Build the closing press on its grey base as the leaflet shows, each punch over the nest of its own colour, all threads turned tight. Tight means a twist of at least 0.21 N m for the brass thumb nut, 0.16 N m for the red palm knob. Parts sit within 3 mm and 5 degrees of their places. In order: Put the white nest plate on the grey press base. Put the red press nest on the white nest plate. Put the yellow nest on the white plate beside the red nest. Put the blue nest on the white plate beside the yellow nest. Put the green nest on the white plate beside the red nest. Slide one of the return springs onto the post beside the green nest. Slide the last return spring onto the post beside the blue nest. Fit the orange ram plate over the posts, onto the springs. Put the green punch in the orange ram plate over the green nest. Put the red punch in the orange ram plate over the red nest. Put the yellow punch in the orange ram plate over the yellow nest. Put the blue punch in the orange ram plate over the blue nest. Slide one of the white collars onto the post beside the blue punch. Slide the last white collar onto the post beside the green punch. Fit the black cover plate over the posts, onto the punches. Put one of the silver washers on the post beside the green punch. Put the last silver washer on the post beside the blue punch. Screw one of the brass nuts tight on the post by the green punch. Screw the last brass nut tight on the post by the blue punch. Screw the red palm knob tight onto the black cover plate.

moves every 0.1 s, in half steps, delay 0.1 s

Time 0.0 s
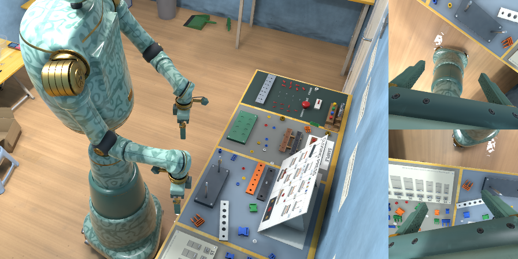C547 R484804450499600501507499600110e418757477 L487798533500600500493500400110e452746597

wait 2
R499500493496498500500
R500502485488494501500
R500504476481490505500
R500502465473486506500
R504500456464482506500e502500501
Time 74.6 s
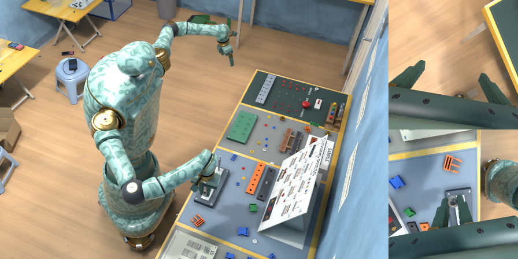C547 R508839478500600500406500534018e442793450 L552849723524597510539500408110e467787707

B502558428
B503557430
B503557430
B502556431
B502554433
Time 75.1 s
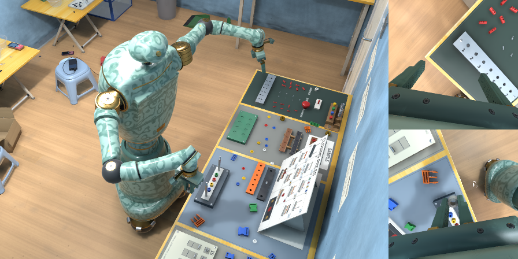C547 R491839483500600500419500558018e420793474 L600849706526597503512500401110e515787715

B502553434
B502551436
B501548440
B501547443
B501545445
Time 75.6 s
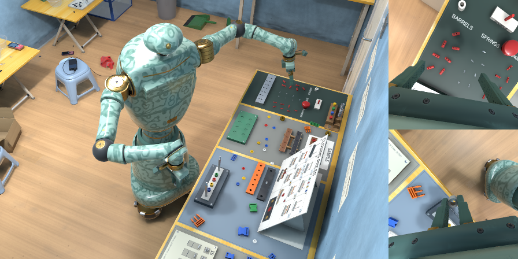C547 R478839491500600500436500576018e407793500 L639849681526597497488500401110e558787710

B501542447
B501539451
B501537455
B501534459
B500530463
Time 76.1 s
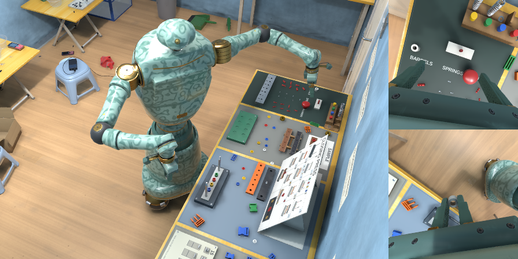C547 R469839500500600500452500588018e401793522 L664849654525597492469500405110e590787699

B500526467
B500523471
B500519476
B500516481
B500512485
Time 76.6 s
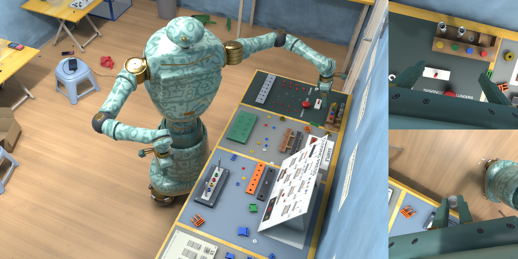C547 R465839506500600500463500593018e400793536 L676849636523597489457500410110e608787689

B500508490
B500504495
hold
hold
hold
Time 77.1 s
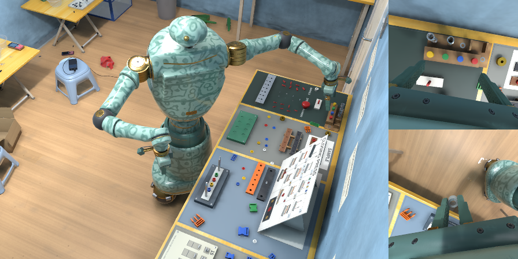C547 R464839507500600500466500594018e400793540 L680849630523597488454500411110e613787685

hold
L521498498500498500500
L543498493500496500460
L562502488500492500460
L568508489500492500460
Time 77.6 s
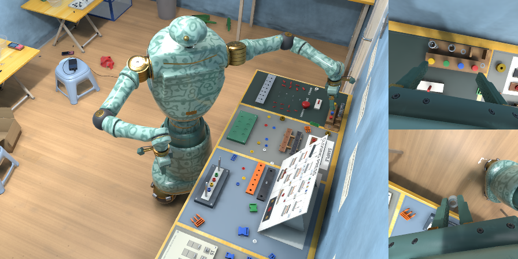C547 R464839507500600500466500594018e400793540 L686849629523597489456500410083e616786682

L554512491500494500460
L533516495499496497469
L513510499
hold
hold
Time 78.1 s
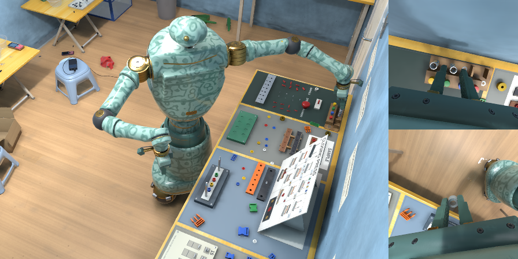C547 R464839507500600500466500594018e400793540 L696852627524597489460500408027e621784669

L500500500
L500502500
L501510498
L502520496
L503526497
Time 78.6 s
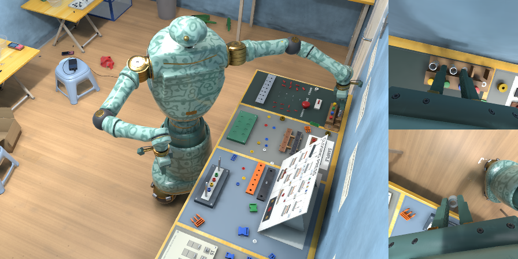C547 R464839507500600500466500594018e400793540 L696854627524597490460500408027e621784669

L502526501
L499522502
L499518502
L500510500
L500502500
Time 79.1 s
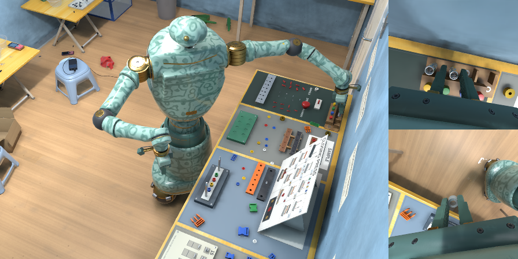C547 R464839507500600500466500594018e400793540 L697860627524597490460500408027e622784665

hold
L499500502502500501473
hold
hold
hold
hold
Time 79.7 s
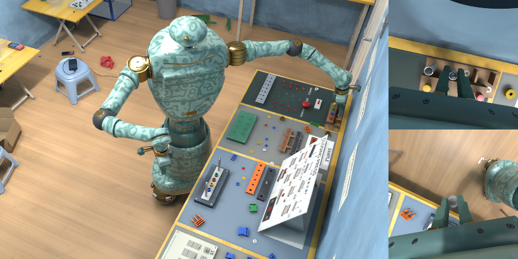C547 R464839507500600500466500594018e400793540 L697860627524597490460501408016e623784664

hold
L498480499
L496458498
L485446494
L472444485499502502500
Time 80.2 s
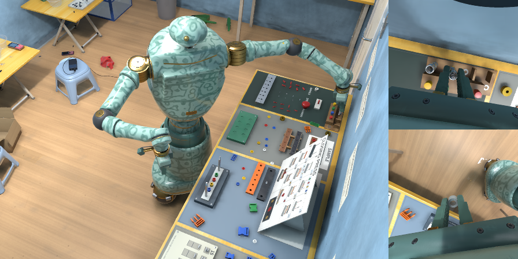C547 R464839507500600500466500594018e400793540 L696856627524597490460501408016e622784667

L446448468499506502500e483510538
L424454455500510500500
L413462449500510500500
L410470447499510502500
L406474445499512502500
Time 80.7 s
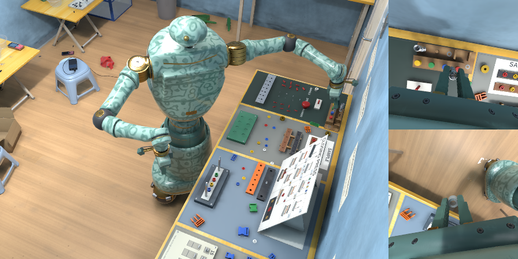C547 R464839507500600500466500594018e400793540 L681843617524596489455501411016e618785677

L404476445499512502500e499502506
L404478445499512502500e501502498
L405482443501512503500e507498490
L405484443501512503500
L402484444501512503500
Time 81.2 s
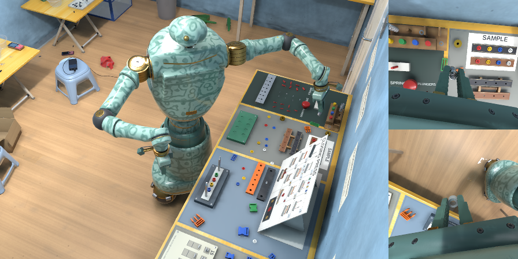C547 R464839507500600500466500594018e400793540 L656836602523596486446501416016e618785678

L402484444499512502500
L402484444499512502500
L402486444501512503500
L403488442501512503500
L405488443499512502500
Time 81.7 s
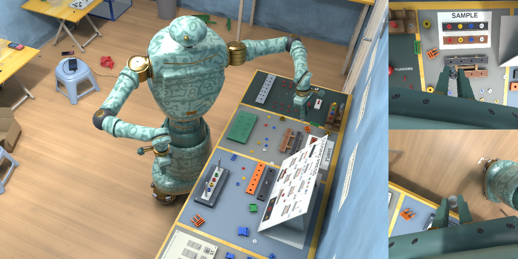C547 R464839507500600500466500594018e400793540 L632832589521596484438501422016e622781668

L404486445499512502500
L403486446499512502500
L404486445500512500500e509480410
L404488445499510502500e502474407
L409488444499510502500
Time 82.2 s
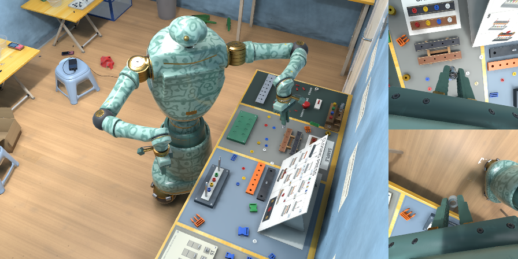C547 R464839507500600500466500594018e400793540 L603828572519597482429501430016e625777647

L406488445500512500500
L406488445500512500500
L406490445499512502500
L406490445499512502500
L404490445497512501500
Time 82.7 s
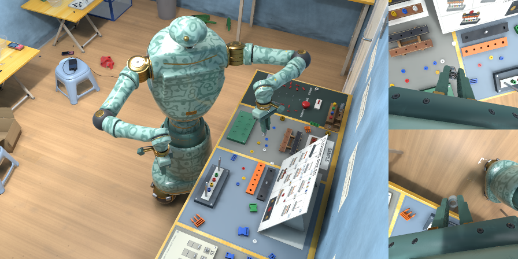C547 R464839507500600500466500594018e400793540 L578825556517597480422501437016e620770618

L406492445497510501500
L406492445499512502500
L406492445499512502500
L404494445499512502500
L406494445497512501500
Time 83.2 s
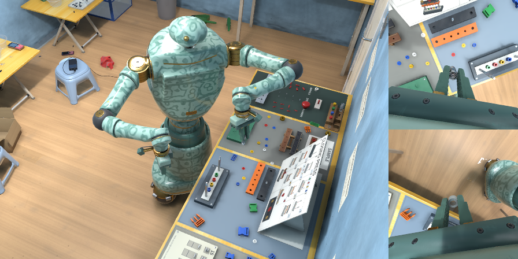C547 R464839507500600500466500594018e400793540 L552823541514597479416500446016e604765593

L411496448497510501500
L421498452500510500500
L440502463500508500500
L462504477497506501500
L485502489
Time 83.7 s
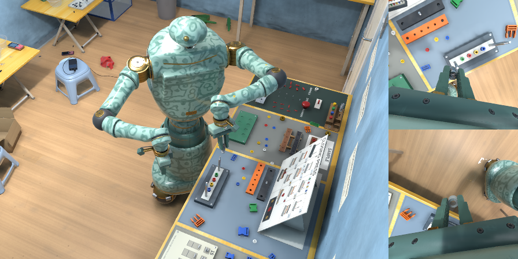C547 R464839507500600500466500594018e400793540 L530823528513597478411501454016e584765577

hold
hold
hold
L499514502
L498528504
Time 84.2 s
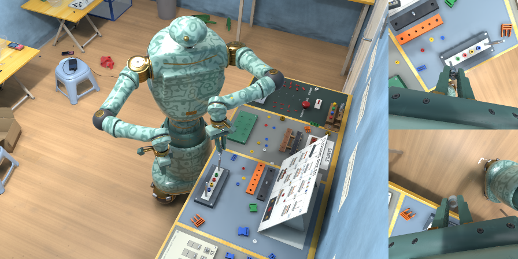C547 R464839507500600500466500594018e400793540 L527824526512597477411500455016e583766576

L500530504
L501530503
L502542501e502536496
L500554500
L500562500
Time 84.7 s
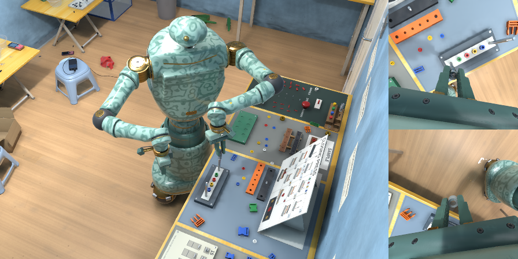C547 R464839507500600500466500594018e400793540 L527833527512597477411500455016e583772575

L499564502
L499564502
L501560503
L501544503
L499528502
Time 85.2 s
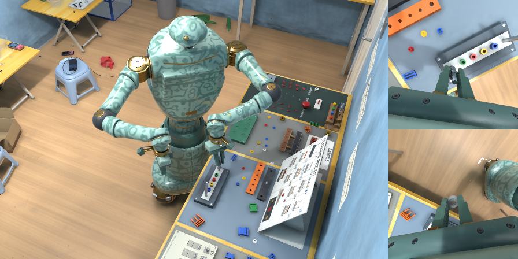C547 R464839507500600500466500594018e400793540 L527850526512597477411500455016e583784575

L499512502
hold
L501504503
hold
L500498500500500500500
hold
